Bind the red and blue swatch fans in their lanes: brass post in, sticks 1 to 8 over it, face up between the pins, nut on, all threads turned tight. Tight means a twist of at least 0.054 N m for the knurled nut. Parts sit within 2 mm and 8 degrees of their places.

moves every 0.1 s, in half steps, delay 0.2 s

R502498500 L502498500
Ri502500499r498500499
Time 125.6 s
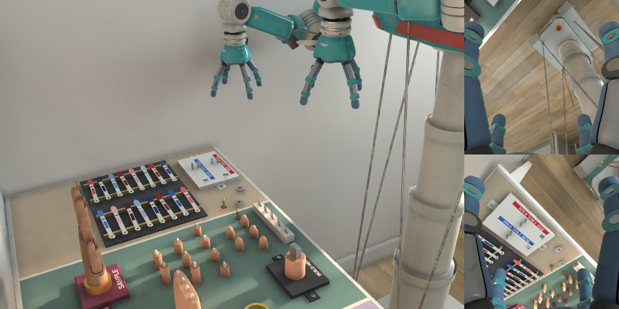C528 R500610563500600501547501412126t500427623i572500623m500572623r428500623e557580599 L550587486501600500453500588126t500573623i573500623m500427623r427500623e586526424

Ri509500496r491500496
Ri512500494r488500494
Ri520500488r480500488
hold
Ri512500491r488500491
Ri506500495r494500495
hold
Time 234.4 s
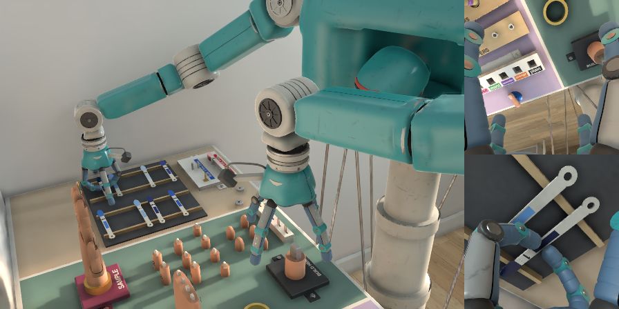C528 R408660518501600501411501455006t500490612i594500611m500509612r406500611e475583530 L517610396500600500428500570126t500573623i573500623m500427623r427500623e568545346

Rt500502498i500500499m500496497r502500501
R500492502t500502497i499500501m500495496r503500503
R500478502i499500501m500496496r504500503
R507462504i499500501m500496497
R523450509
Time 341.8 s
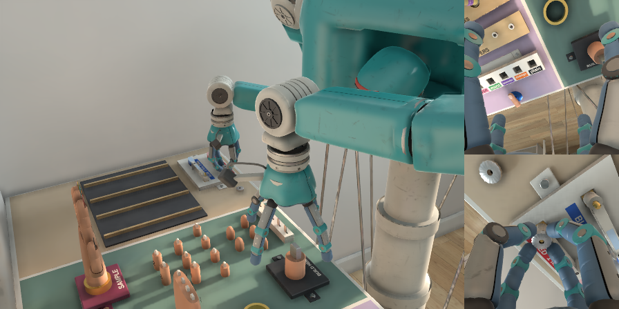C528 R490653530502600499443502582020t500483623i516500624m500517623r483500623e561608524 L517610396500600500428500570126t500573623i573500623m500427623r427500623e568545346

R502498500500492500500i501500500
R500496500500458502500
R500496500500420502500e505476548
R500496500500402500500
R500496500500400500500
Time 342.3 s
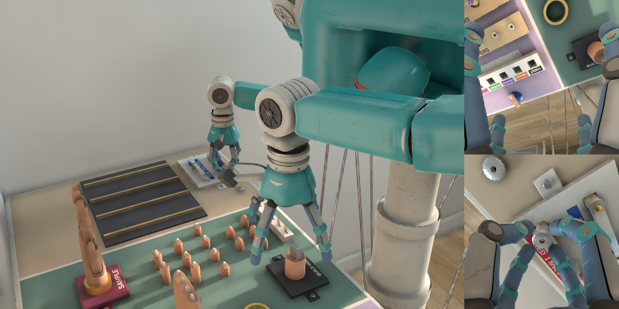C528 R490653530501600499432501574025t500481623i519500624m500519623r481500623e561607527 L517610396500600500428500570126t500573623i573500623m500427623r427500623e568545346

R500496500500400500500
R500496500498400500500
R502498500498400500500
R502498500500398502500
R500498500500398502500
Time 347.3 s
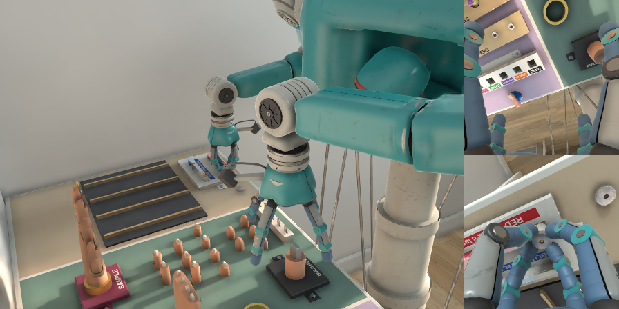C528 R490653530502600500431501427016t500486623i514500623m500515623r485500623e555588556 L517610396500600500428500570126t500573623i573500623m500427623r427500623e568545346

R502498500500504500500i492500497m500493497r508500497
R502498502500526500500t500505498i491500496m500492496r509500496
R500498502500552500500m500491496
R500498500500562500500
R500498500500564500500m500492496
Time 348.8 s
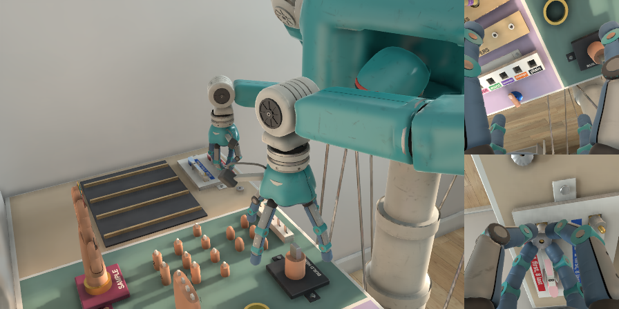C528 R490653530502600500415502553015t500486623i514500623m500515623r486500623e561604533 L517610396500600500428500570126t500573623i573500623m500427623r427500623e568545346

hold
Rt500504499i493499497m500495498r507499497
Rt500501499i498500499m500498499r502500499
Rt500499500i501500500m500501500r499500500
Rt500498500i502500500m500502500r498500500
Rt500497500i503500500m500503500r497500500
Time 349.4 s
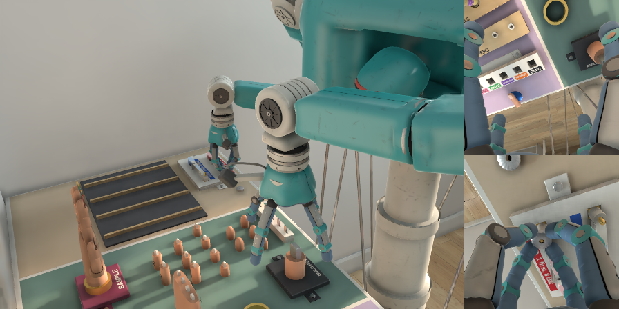C528 R490653530501600500421501561016t500485623i515500624m500515623r485500624e561606529 L517610396500600500428500570126t500573623i573500623m500427623r427500623e568545346

Rt500496500i504500500m500504500r496500500
Rt500497500i503500500m500503500r497500500
Ri503500500m500501500
hold
Rm500500501
hold
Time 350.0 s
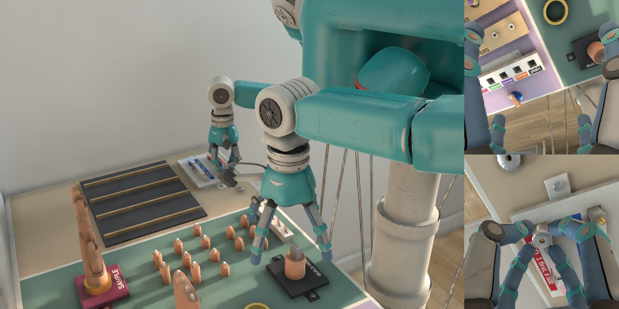C528 R490653530501600500421501562025t500481623i519500624m500519623r481500624e561606529 L517610396500600500428500570126t500573623i573500623m500427623r427500623e568545346

Ri500500499m500501500
hold
R500496502t500499500i501500500m500501500r499500500
R500490502i501500500m500501500
R500482500
R502478500
R502480500500494500500
R500488502500456500500
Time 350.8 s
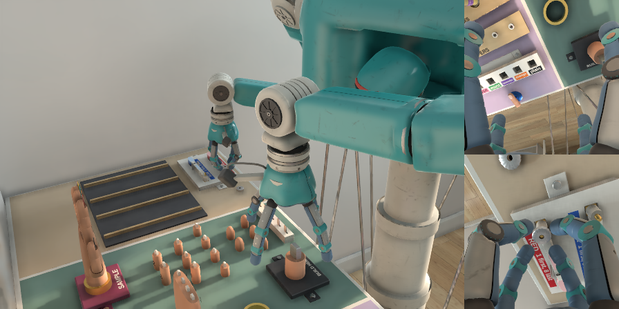C528 R490650530501600499421501562027t500480623i521500623m500520623r480500624e561606530 L517610396500600500428500570126t500573623i573500623m500427623r427500623e568545346

R500494500500420500500
R506496491500432500500
R512494480500460502500
R518498469498468500500
R522506464500464500500
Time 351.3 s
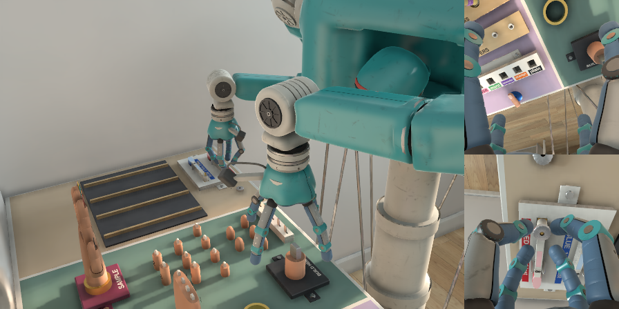C528 R491649528502600500402502522027t500480623i521500623m500520623r480500624e561601538 L517610396500600500428500570126t500573623i573500623m500427623r427500623e568545346

R521514465500462500500
R521516467500462500500
R519520467500462500500e510494500
R519522467498462500500
R518520471498466500500
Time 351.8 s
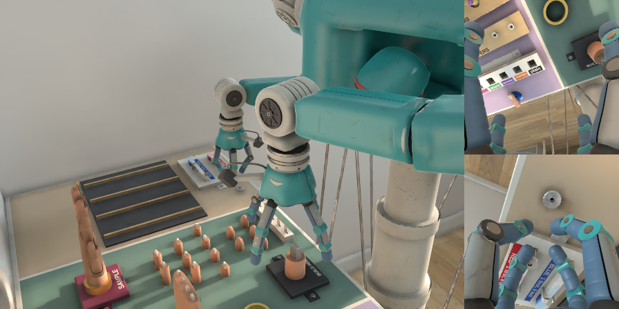C528 R496652519502600500401502487027t500480623i521500623m500520623r480500624e564598540 L517610396500600500428500570126t500573623i573500623m500427623r427500623e568545346

R515516478500472500500
R509510487500484500500
hold
hold
hold
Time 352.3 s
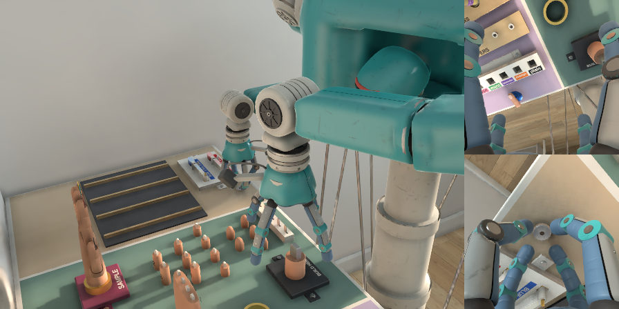C528 R500657513502600500407502464027t500480623i521500623m500520623r480500624e565597541 L517610396500600500428500570126t500573623i573500623m500427623r427500623e568545346

hold
R500508500
R498518502
R498518502
R500514500
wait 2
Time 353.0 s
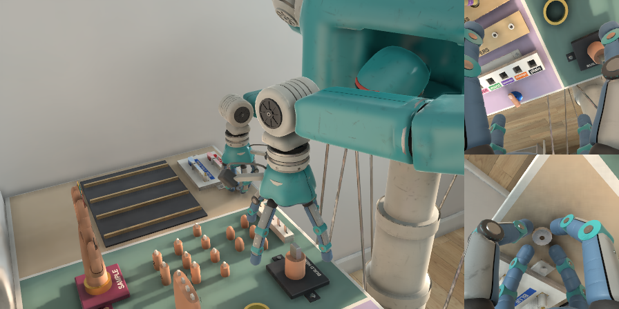C528 R499660514502600500407502464027t500480623i521500623m500520623r480500624e565597541 L517610396500600500428500570126t500573623i573500623m500427623r427500623e568545346

R500502500
Rr499500500
hold
Rm500501500
Rt500505500i496500500m500496500r504500500
Ri495500500
Rt500506500
Rt500506500i495500500m500495500r505500500
Rt500505500i495500500m500495500r505500500
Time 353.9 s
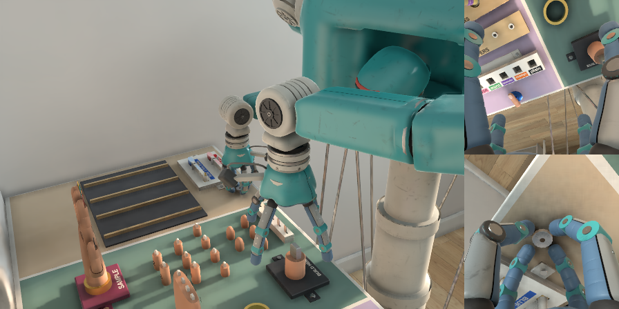C528 R499661514502600500407502464023t500482623i518500623m500518623r482500623e564597541 L517610396500600500428500570126t500573623i573500623m500427623r427500623e568545346

Ri495500500m500495500r505500500
Rt500503499i497500499m500497499r502500499
Rt500505497i494500497m500494497r505500497
R500502500
R500492500
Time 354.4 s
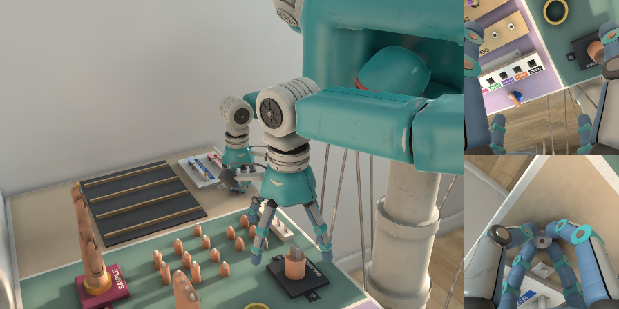C528 R499660514502600500407502464016t500486624i515500624m500515624r485500624e564597541 L517610396500600500428500570126t500573623i573500623m500427623r427500623e568545346

R498480502
R487468505500494500500
R473464513500486500500
R455468522500476500500
R440474527500470500500
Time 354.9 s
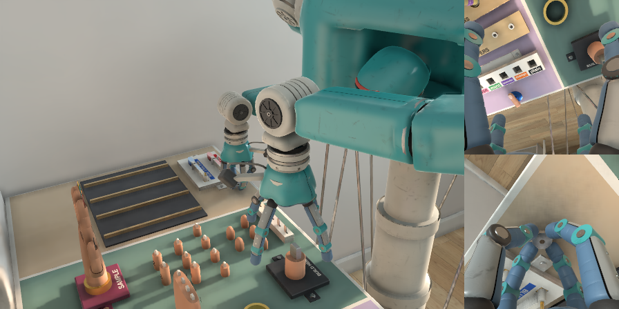C528 R498657514502600500407502462016t500486623i515500623m500515623r485500623e563597542 L517610396500600500428500570126t500573623i573500623m500427623r427500623e568545346

R438478526500470500500
R442480525500472502500
R451484523500476502500
R462488519500482500500
R473494513500488500500
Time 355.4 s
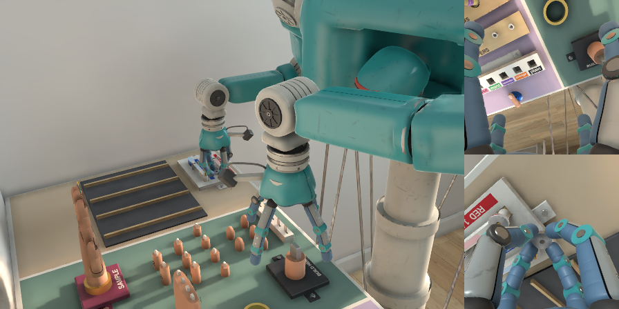C528 R483650520501600500420501440016t500486623i515500623m500515623r485500623e547595552 L517610396500600500428500570126t500573623i573500623m500427623r427500623e568545346

R484502507500488500500
R493502503500464500500
R500500500500434500500e484472527
R502498500500422502500
R502498500500418502500
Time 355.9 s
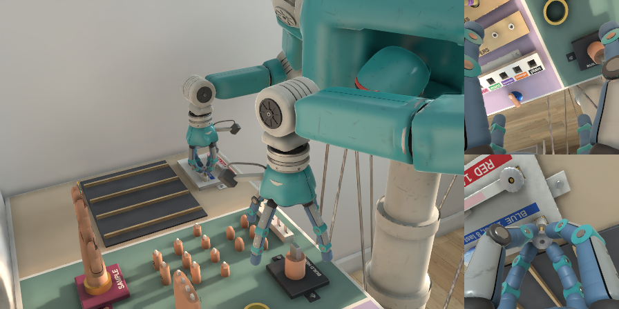C528 R476650523502600501434502425016t500486623i515500623m500515623r485500623e540592556 L517610396500600500428500570126t500573623i573500623m500427623r427500623e568545346

R502498500500418500500
R500498500500418500500
R500498500500418500500e471460525
R502498500500424500500
R502498500500452500500
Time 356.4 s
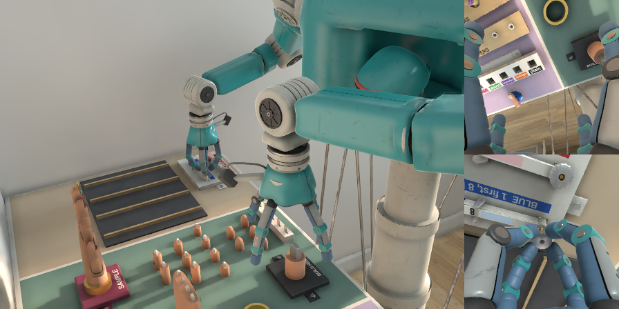C528 R477650524501600501504501400016t500486623i515500623m500515623r485500623e533581565 L517610396500600500428500570126t500573623i573500623m500427623r427500623e568545346

hold
hold
hold
R500502502
R500506502
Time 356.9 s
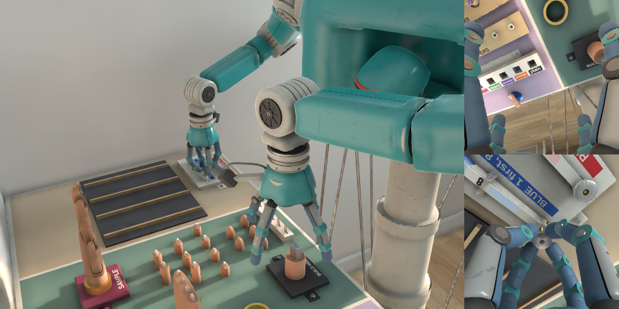C528 R477650523501600501540501408016t500486623i515500623m500515623r485500623e529575568 L517610396500600500428500570126t500573623i573500623m500427623r427500623e568545346

R500506502
R500502500
R500502500
R500504500
R500504500
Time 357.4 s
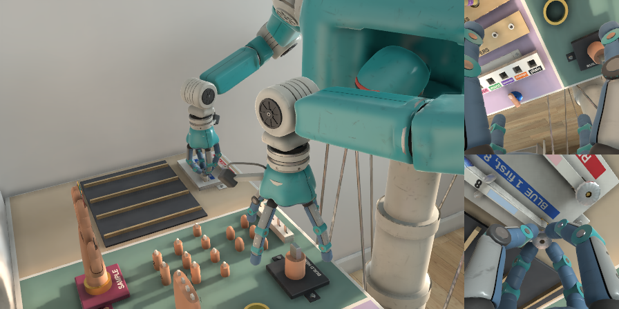C528 R477652524501600501539501408016t500486623i515500623m500515623r485500623e529576567 L517610396500600500428500570126t500573623i573500623m500427623r427500623e568545346

R500502500
R500502500
R500502500
hold
hold
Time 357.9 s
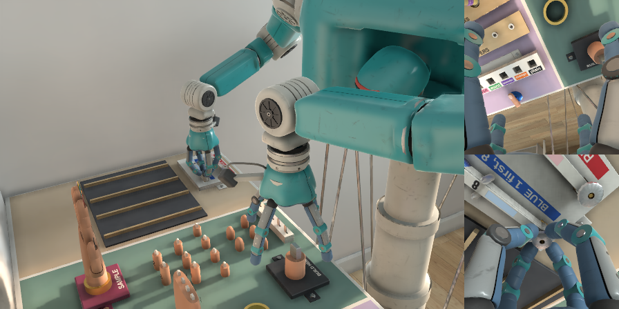C528 R476653524501600501539501408016t500486623i514500623m500515623r485500623e529577567 L517610396500600500428500570126t500573623i573500623m500427623r427500623e568545346

hold
R502498502500544500500
R502498502500590500500e542550472
R502496502500608500500
R502496500500610500500t500503499i494500497r504500498
R502498500500610500500
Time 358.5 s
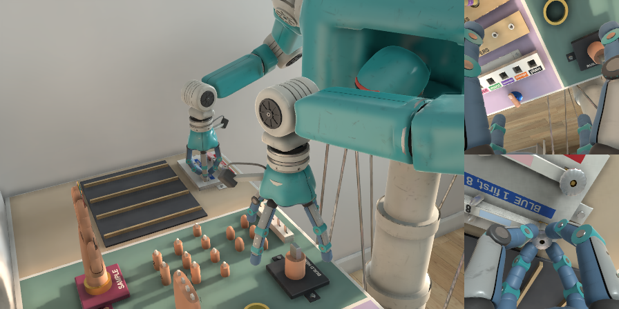C528 R477653524501600501498501400016t500486623i514500623m500515623r485500623e533582564 L517610396501600500428500570126t500573623i573500623m500427623r427500623e568545346

R500498500500608500500e535558446
R502498500500608500500
R502498498500608500500
R500498500500608500500
R500498500500608498500
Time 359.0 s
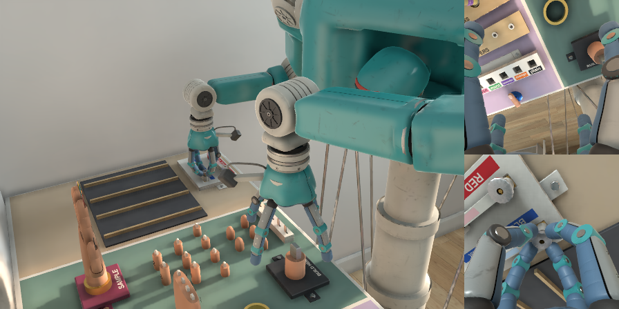C528 R477653524501600500413501450016t500486624i514500623m500515623r485500623e543597551 L517610396500600500428500570126t500573623i573500623m500427623r427500623e568545346

R500498500500608498500
R500498500502608500500
R500498500502610500500e506538418
R500498500500608500500
R498498500500608500500
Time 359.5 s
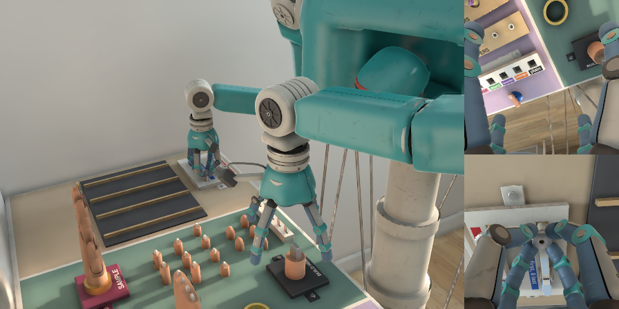C528 R477653523501600500412501548016t500486624i514500623m500515623r485500623e547608533 L517610396500600500428500570126t500573623i573500623m500427623r427500623e568545346

R498498500500608500500
R500498500500608500500
R500498500500600500500
R500498500500562500500
hold
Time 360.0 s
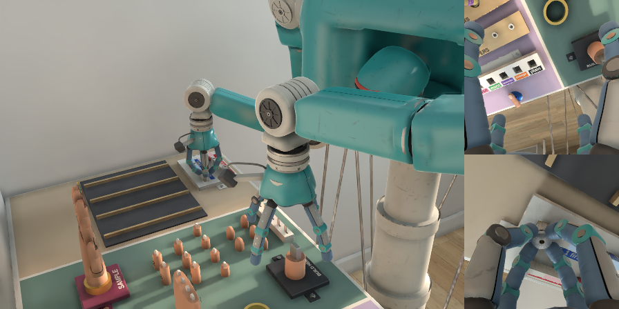C528 R476653523500600499495501600016t500486624i514500623m500515623r485500623e545616511 L517610396500600500428500570126t500573623i573500623m500427623r427500623e568545346

R502498502502502500500
Rt500504498i495500498m499494497
R500498500500500500500
Rt500503499i497500499m499496498r503500499
Rt500501500i499500500m500499500r501500500
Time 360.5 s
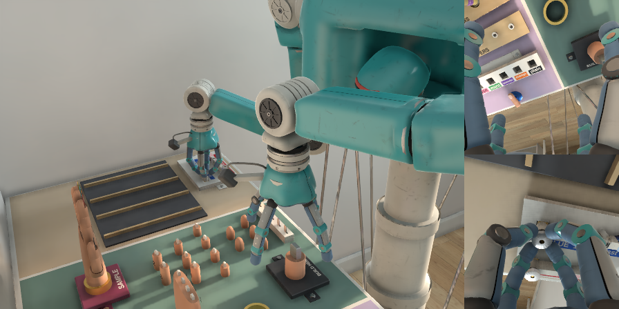C528 R476653523500600500513500599016t500486624i514500623m500515623r485500623e544617505 L517610396500600500428500570126t500573623i573500623m500427623r427500623e568545346

Rt500499500i501500500m500501500r499500500
Rt500498500i502500500m500502500r498500500
Rt500496500i503500500m500503500r496500500
Rt500496500i504500500m500504500r496500500
Rt500496500i503500500m500502500r498500500
hold
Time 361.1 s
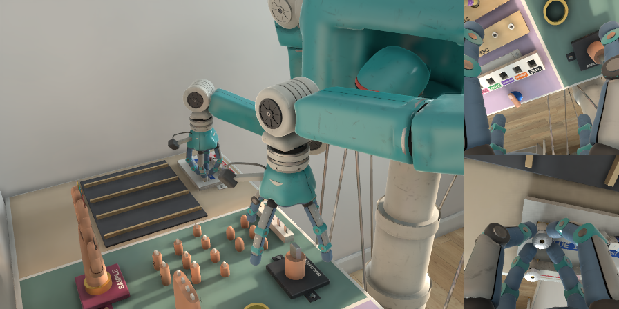C528 R476653523500600500513500599020t500484624i516500623m500517623r483500623e544617505 L517610396500600500428500570126t500573623i573500623m500427623r427500623e568545346

R500498500500492500500t500500499
R500496502500454500500
R502494502500414500500
R504496503500396500500
R502496502500392500500
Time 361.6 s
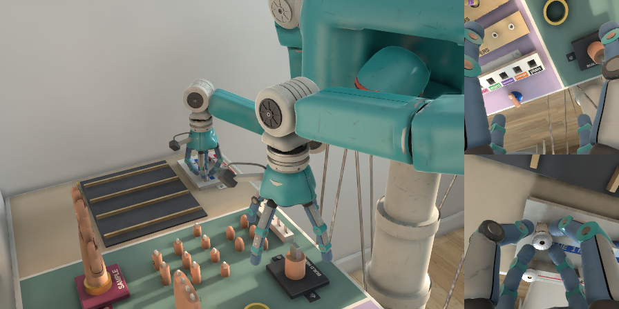C528 R476653523500600500499500600025t500481623i519500623m500519623r481500623e544617508 L517610396501600500428500570126t500573623i573500623m500427623r427500623e568545346

R500498500500390500500
R500498500498392500500
R502498502498392500500
R502498502500392500500
R500498500500392502500
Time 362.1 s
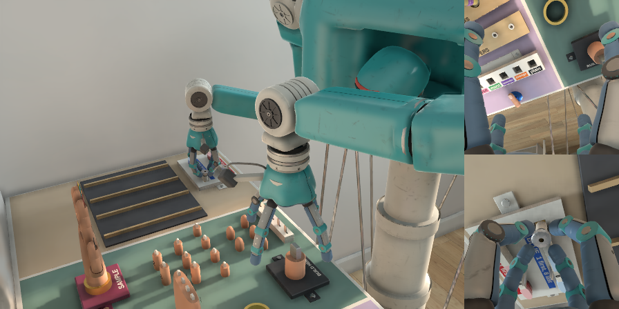C528 R476652523501600500410501544025t500481623i519500623m500519623r481500623e547608533 L517610396500600500428500570126t500573623i573500623m500427623r427500623e568545346

R500498500498392500500
R500498500500392500500
R500498500500390500500
R500496500498392500500
R500496500498392500500
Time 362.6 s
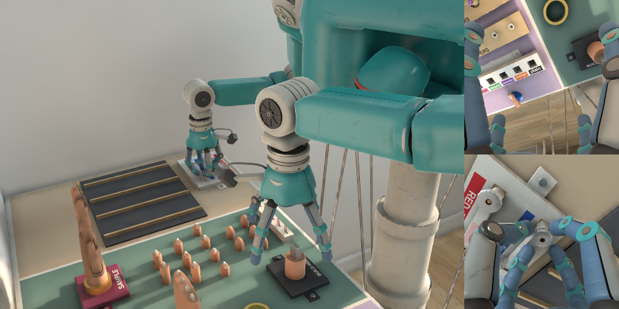C528 R476653523501600501416502446025t500481623i519500624m500519623r481500623e542596552 L517610396500600500428500570126t500573623i573500623m500427623r427500623e568545346

R500498500500392502500
R500498500500392502500e467448540
R502498500500392500500
R502498500500392500500
R500498500500390500500e457446530
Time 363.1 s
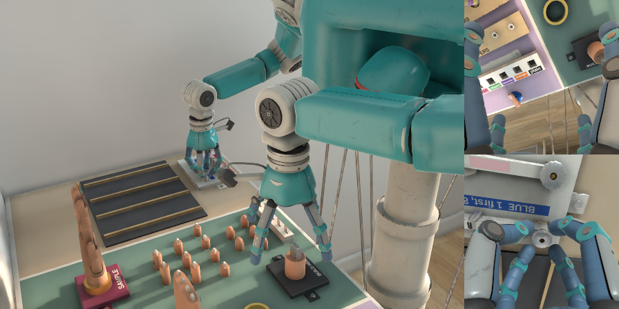C528 R476652524501600501491501400025t500481623i519500623m500519623r481500623e534584563 L517610396500600500428500570126t500573623i573500623m500427623r427500623e568545346

R500496500500392500500
R500496500500392500500
R502498500500392500500e452444515
R502500500498394500500
R502500500498390500500
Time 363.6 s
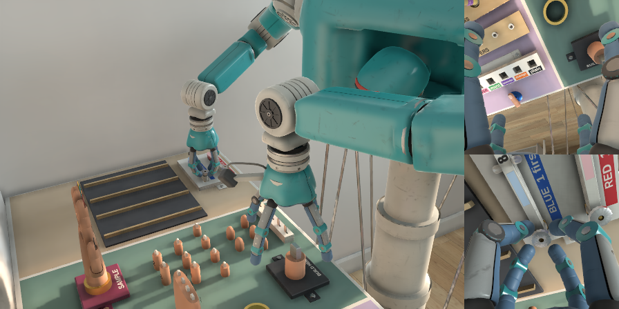C528 R477652524500600502581501441025t500481623i519500623m500519623r481500623e521568570 L517610396500600500428500570126t500573623i573500623m500427623r427500623e568545346

R500500502500392500500e449450500
R500500502500392500500
R500498500500392502500
R500498500500400502500e433442480
R500498500500438500500
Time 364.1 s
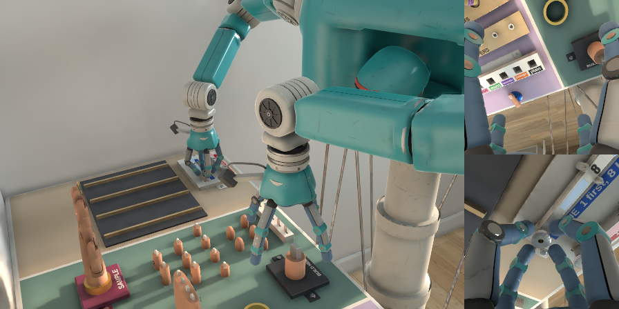C528 R477653524500600501593499537025t500481623i519500623m500519623r481500623e507554571 L517610396500600500428500570126t500573623i573500623m500427623r427500623e568545346

R500496500500478500500
hold
R502498502
Rt500504500i495500500m500496500r504500500
Rt500505500i494500500m500495500r505500500
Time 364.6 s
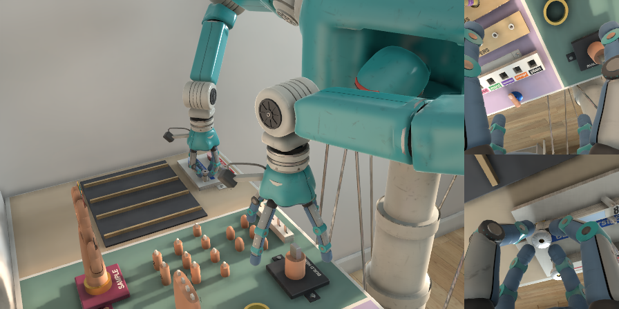C528 R477653524500600501564500577025t500481623i519500623m500519623r481500623e498546568 L517610396500600500428500570126t500573623i573500623m500427623r427500623e568545346

Rm500495500r505500500
Rt500505500i494500500m500494500r505500500
Rt500501500i497500499m500498499r502500499
Rt500504498i493500496m500494497r506500497
R502498500500508500500e495498497
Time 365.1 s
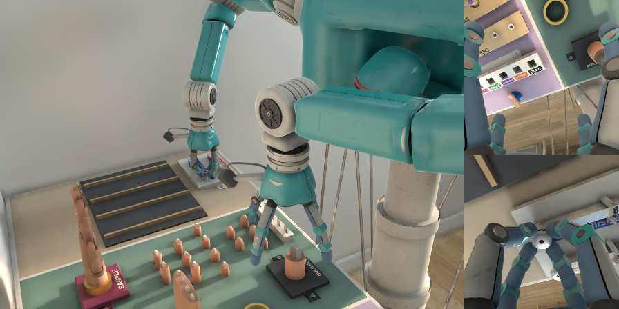C528 R477653524500600501565500576017t500485624i515500624m500516624r484500624e498546568 L517610396500600500428500570126t500573623i573500623m500427623r427500623e568545346

R502498500500544500500i494500497e495498497
R500498500500584500500t500503498
R500498500500604500500
R502498500500610500500e564556519
R500498500498608500500e575568515
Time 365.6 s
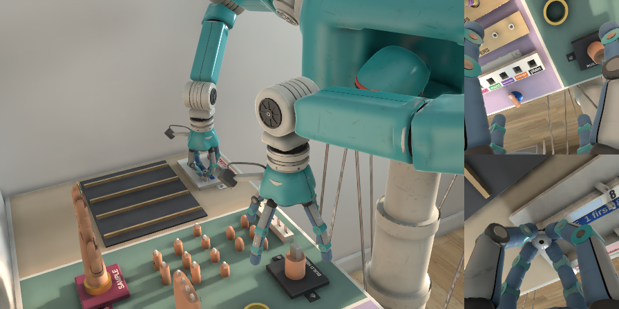C528 R476653524500600501585500552016t500485623i514500623m500515623r485500623e499547568 L517610396500600500428500570126t500573623i573500623m500427623r427500623e568545346

R500498500498610500500
R500498500500608500500
R500498500500608498500e555560493
R500498500500608498500
R502498500500610500500
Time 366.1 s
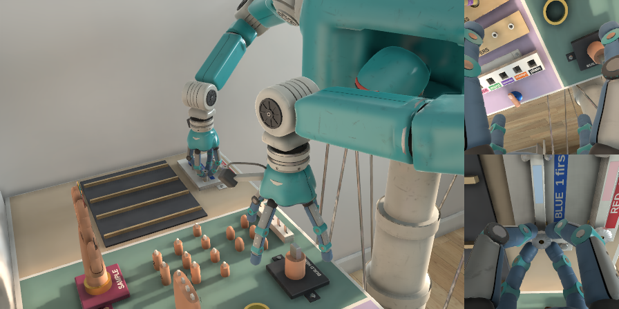C528 R477653524500600501589500454016t500485623i514500623m500515623r485500623e516562571 L517610396500600500428500570126t500573623i573500623m500427623r427500623e568545346

R500498500502610500500
R500498500500608500500e548560473
R500498500500608500500
R500498500500610500500
R500498500500608500500
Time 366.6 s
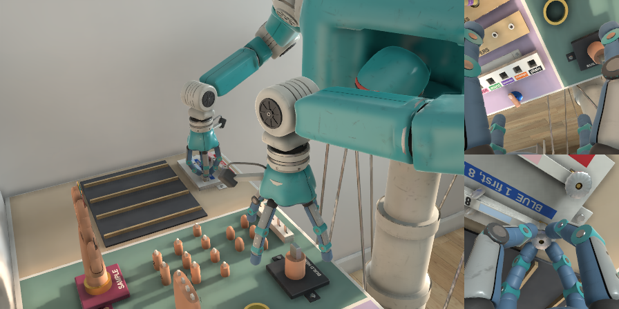C528 R477653524501600501508501400016t500485623i514500623m500515623r485500623e529578567 L517610396500600500428500570126t500573623i573500623m500427623r427500623e568545346

R500498502500608500500
R500498502500608500500
R500498500500610498500
R500498500500610498500
R500498500500608500500
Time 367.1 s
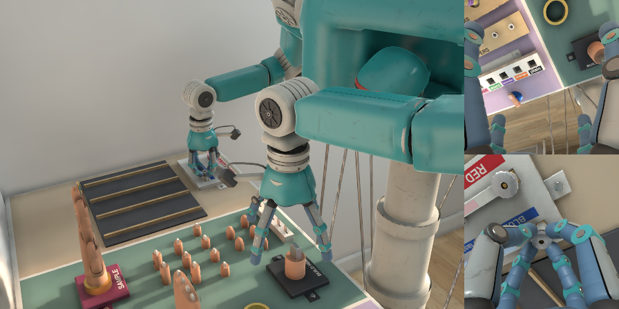C528 R476653524501600500419501441016t500485623i514500623m500515623r485500623e540592556 L517610396500600500428500570126t500573623i573500623m500427623r427500623e568545346

R502498500500608500500
R502498500500610500500
R500498500500608500500
R500498500500608500500
R500498500500608498500
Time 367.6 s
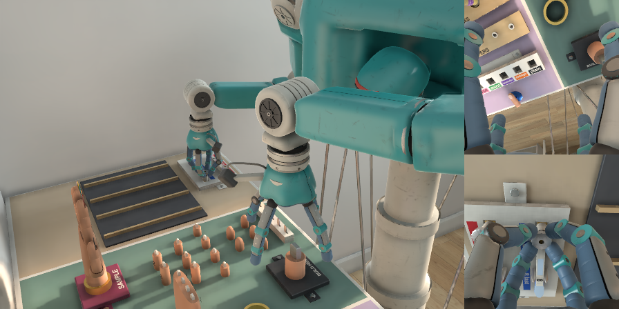C528 R476653523501600499408501539016t500485623i514500623m500515623r485500623e546605540 L517610396500600500428500570126t500573623i573500623m500427623r427500623e568545346

R502498500500608498500
R502498500502608500500
R502498500502602500500
R500498500500562500500
R500498500500522500500
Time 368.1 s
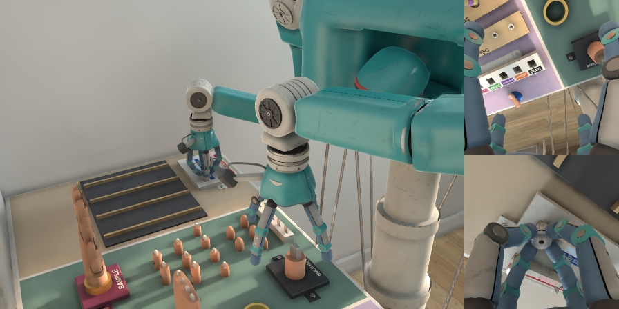C528 R476653523500600499485501599016t500485623i514500623m500515623r485500623e547614519 L517610396500600500428500570126t500573623i573500623m500427623r427500623e568545346

hold
R500498502500500500500
Rt500503499i496499498m500497498r504499498
Rt500501500i499500500m500499500r501500500
Rt500499500i501500500m500501500r499500500
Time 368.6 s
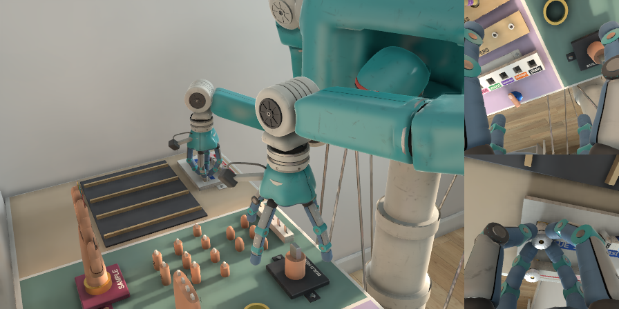C528 R476653523500600500513500599016t500485623i514500623m500515623r485500623e546616513 L517610396500600500428500570126t500573623i573500623m500427623r427500623e568545346

Rt500498500i502500500m500502500r498500500
R502498500t500496500i503500500m500503500r497500500
hold
Rt500498500i503500500r498500500
hold
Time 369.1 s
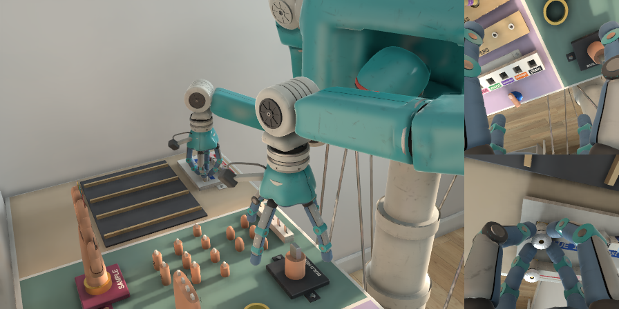C528 R476653523500600499513500599020t500483623i516500624m500517623r483500623e546616513 L517610396500600500428500570126t500573623i573500623m500427623r427500623e568545346

R500498500500492500500m500501500
R500496500500454500500
R500494502500414500500
R500494502500394500500
R502496500500390500500
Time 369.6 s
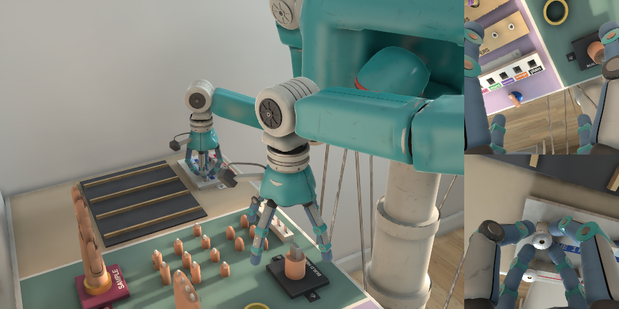C528 R476653523500600500490500599024t500481623i519500624m500519623r481500623e547614520 L517610396501600500428500570126t500573623i573500623m500427623r427500623e568545346

R502498500500390500500
R500498500498390500500
R500498500498390500500
R500498500500390502500
R500498500500390502500
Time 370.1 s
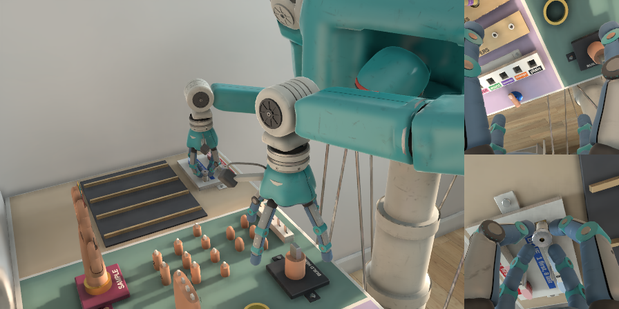C528 R476653523501600500414501552024t500481623i519500624m500519624r481500623e546606537 L517610396500600500428500570126t500573623i573500623m500427623r427500623e568545346

R500498500500392500500
R500498500500392500500
R500496500498390500500
R502496500498390500500
R502498500500392500500
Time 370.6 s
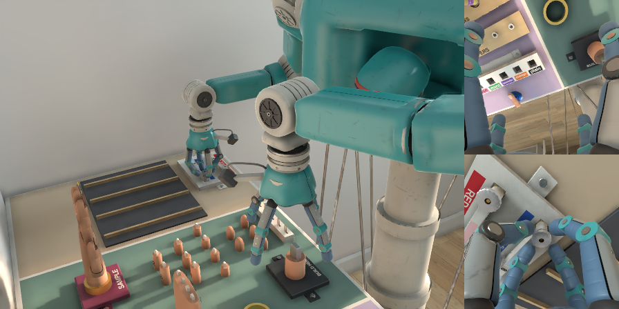C528 R476653523501600501412501453024t500481623i519500624m500519624r481500623e540593555 L517610396500600500428500570126t500573623i573500623m500427623r427500623e568545346

R500498500500392500500
R500498500500390500500
R500498500500388502500e458446526
R502498500500390502500
R502496500500390500500
